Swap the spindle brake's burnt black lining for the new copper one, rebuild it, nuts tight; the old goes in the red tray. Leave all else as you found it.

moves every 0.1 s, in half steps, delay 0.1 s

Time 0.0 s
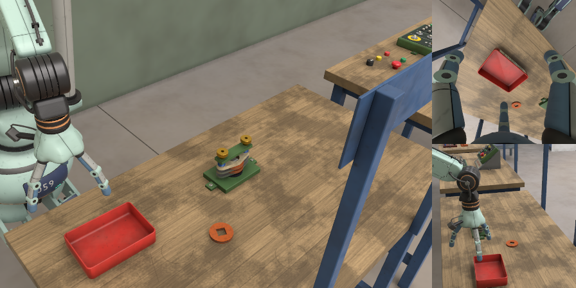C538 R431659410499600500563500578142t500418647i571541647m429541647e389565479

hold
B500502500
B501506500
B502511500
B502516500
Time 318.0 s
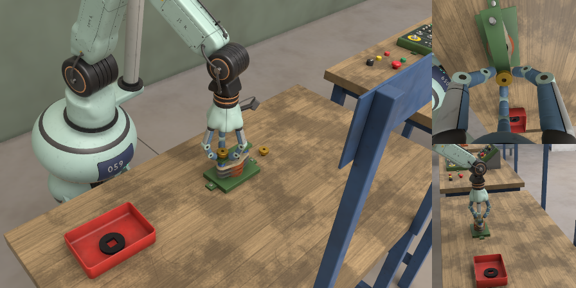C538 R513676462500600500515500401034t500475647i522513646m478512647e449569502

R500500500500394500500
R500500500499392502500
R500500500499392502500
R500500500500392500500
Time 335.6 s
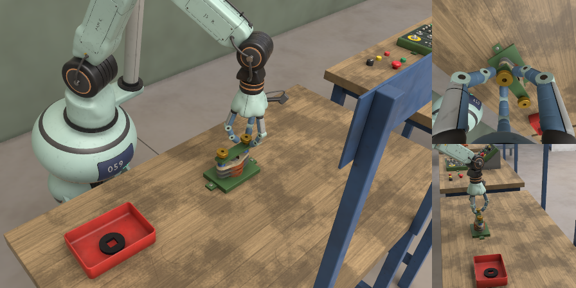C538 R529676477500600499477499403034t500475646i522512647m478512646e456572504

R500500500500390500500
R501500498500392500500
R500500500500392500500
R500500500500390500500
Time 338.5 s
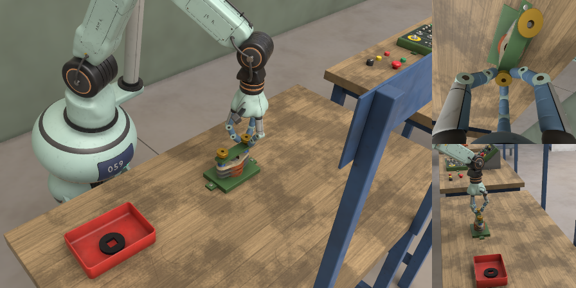C538 R529676477500600500452500588025t500479647i517510646m483510646e457572504

R500498500501608498500
R500498500500610500500
R500498500500610500500
R500498500502608501500
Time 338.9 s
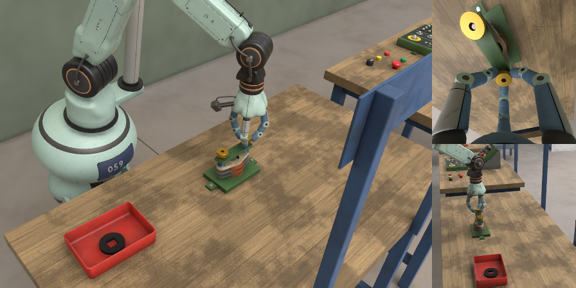C538 R529676477500600499532501595025t500479647i517510646m483510646e456572504

R500498500502610501500
R500498500500610500500
R499498502501610498500
R500498500501608498500
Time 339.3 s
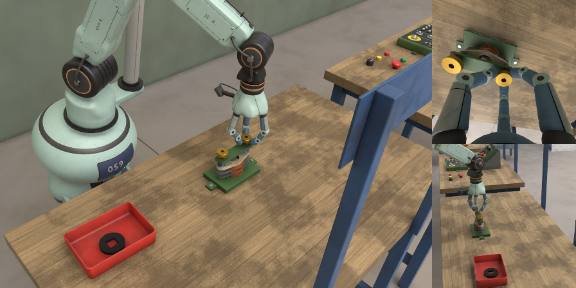C538 R529676477500600499591500541025t500479647i517510646m483510646e457572504

R500498500500608500500
R499498502500610500500
R499498502501610498500
R500498500501610498500
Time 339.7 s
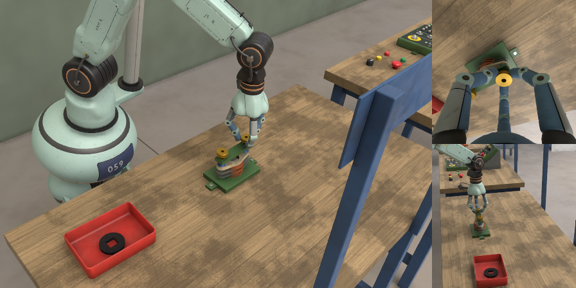C538 R529676477500600499592500461025t500480647i517510646m483510646e457572504

R500498500501610498500
R499498502500608500500
R499498502502610501500i487491493m512492493
R500498500503610500500
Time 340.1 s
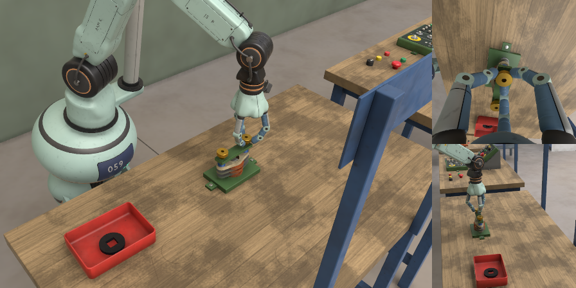C538 R529676477500600499533499406025t500480646i518511646m483511646e456572504

R500498500501610498500
R500498500500608500500
R500498500500608500500
R500498500500610500500
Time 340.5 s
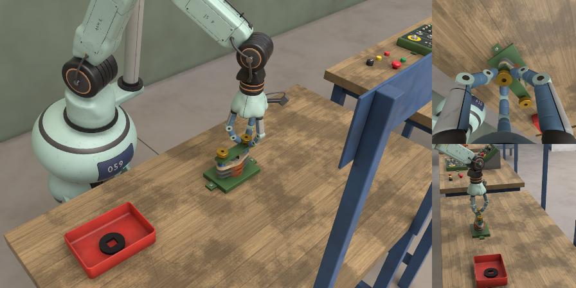C538 R529676477500600500453500412025t500480647i518510646m483510646e457572504

R500498500500610500500
R500498500500610500500t500508497i490493495m509493496
R500498500500610500500t500503499i496498499m503498499
R500498500500594500500t500499500i501501500m499501500
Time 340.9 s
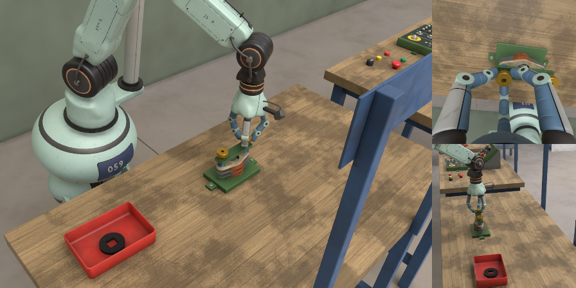C538 R529676477500600500403500475025t500480647i518510646m483510646e457572504

R500500500500518500500t500497500i503502500m497502500
R500500500500436500500t500496499i503502499
R500500500500398500500
R500500500500392500500t500498500m498501500
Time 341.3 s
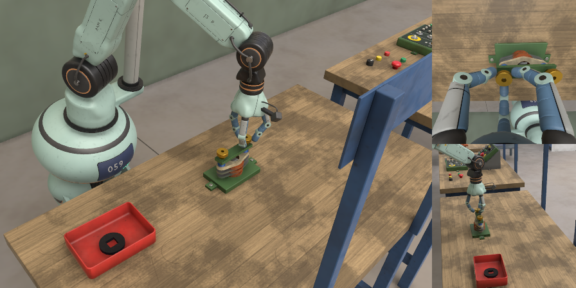C538 R529676477500600500405500470032t500476646i520512646m480512646e456572504

R500500500500390500500i501500500
R500500500498390499500
R500500500498392499500
R500500500499392502500
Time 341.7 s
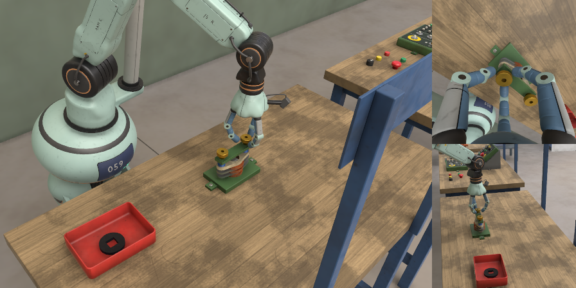C538 R529676477501600500458500409034t500475647i521513646m479513646e456572504

R500500500499392502500
R500500500500390500500
R500500500500388500500
R500500500500390500500
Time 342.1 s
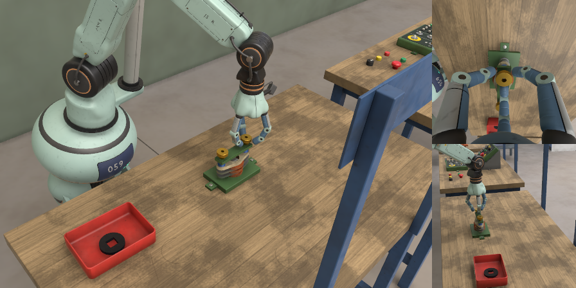C538 R529676477500600500538500408034t500475647i521512646m479513646e456572504

R500500500500392500500
R500500500500390500500
R500500500498390499500
R500500500497390500500
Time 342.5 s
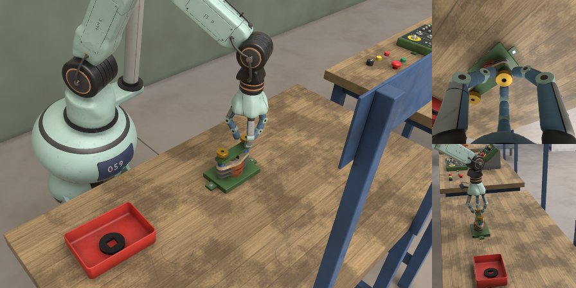C538 R529676477500600500594500466034t500475647i521512646m479513646e456572504

R500500500499392502500
R500500500500390500500
R500500500500390500500
R500500500499392502500
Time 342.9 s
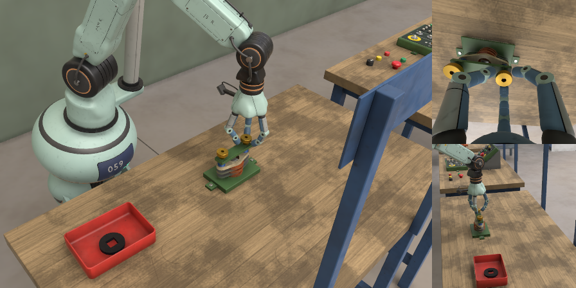C538 R529676477500600500589500546034t500475647i521512646m479513646e456572504

R502500501499392502500
R502500501500390500500
R500500500498392499500
R498500499498392499500
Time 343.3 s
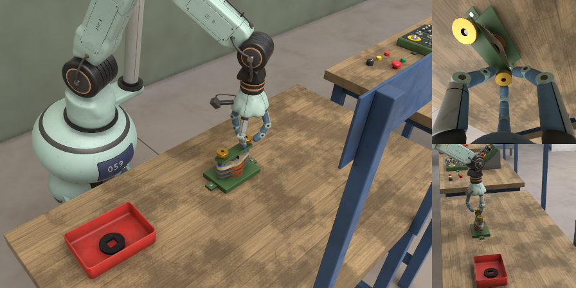C538 R529676477500600500526500597034t500475647i521512646m479513646e457572504

R500500500500392500500
R500500500500390500500t500505500i497498501m504497500
R500500500500390500500
R500500500497398500500t500505500i496498500
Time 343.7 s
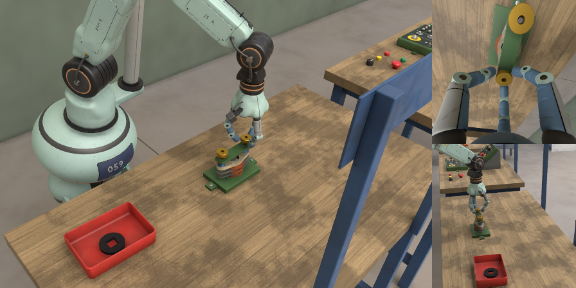C538 R529676477500600500447500585031t500477647i521512647m480512646e457572504

R500500500498436499500t500503500i495497500m504498500
R500500500500478500500t500502499i498498499m502500499
Rt500506497i493495496m507497497
R500500500500500500500t500510496i489492494m512494494
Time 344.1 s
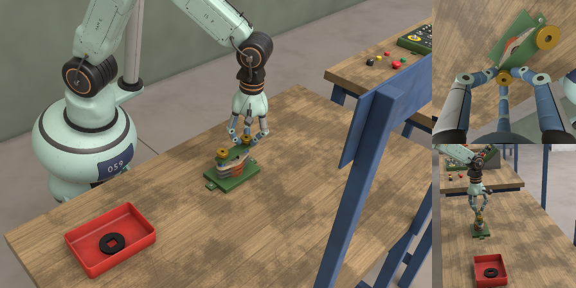C538 R529676477500600500419500558027t500479647i518511647m481510647e456572504

Rt500512495i486491493m515493493
R500500500500508500500m514493493
R500500500500546500500
R499500502500586500500
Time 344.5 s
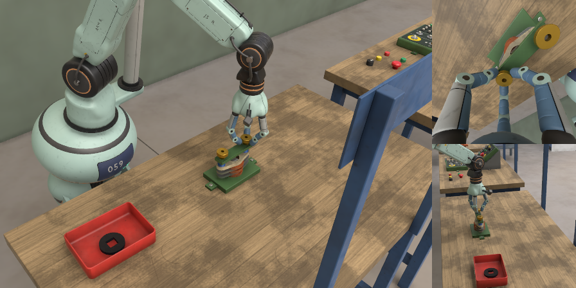C538 R529676477500600500423500564024t500480646i518510646m483510646e457572504

R499500502500606500500
R500500500503610500500
R500500500503610500500
R499500502500610500500
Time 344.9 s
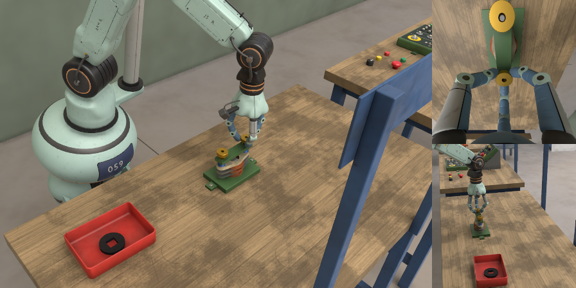C538 R529676477500600500490500600024t500480646i518509646m484510646e457572504

R499500502500610500500i485494493m511491494
R499500502502610501500
R499500502502608501500
R500500500501610498500
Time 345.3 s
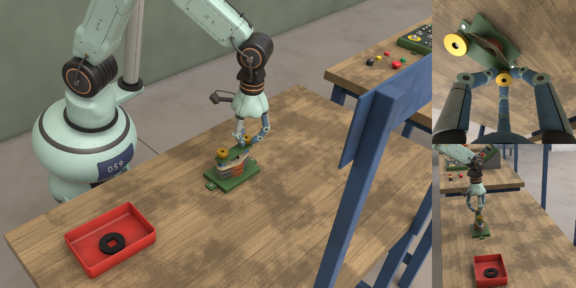C538 R529676477500600500567501574024t500480646i517510646m482510646e457572504

R500500500501610498500
R502500501500610500500
R502500501500608500500
R500500500501608498500
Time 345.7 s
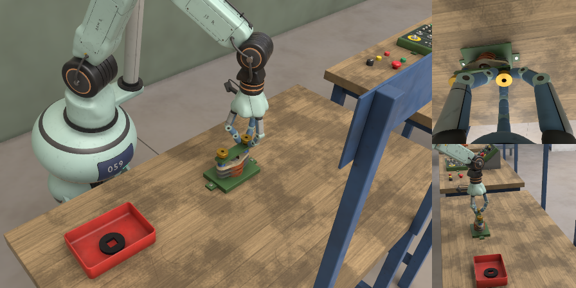C538 R529676477500600499600500501024t500480646i517510646m482509646e457572504

R500500500501610498500
R502500501502610501500
R502500501502610501500
R500500500501610498500i487492493m513492493
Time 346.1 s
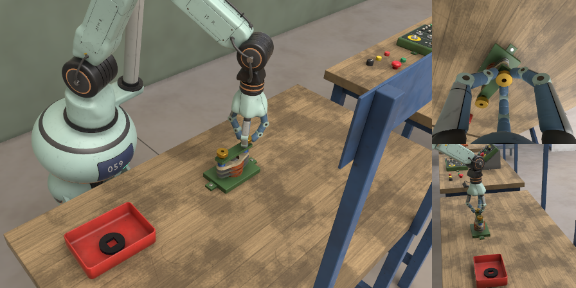C538 R529676477499600500569500427024t500480646i517510646m482510646e457572504

R500498500500610497500
R500500500500608500500
R502500501500610500500
R502500501500610500500
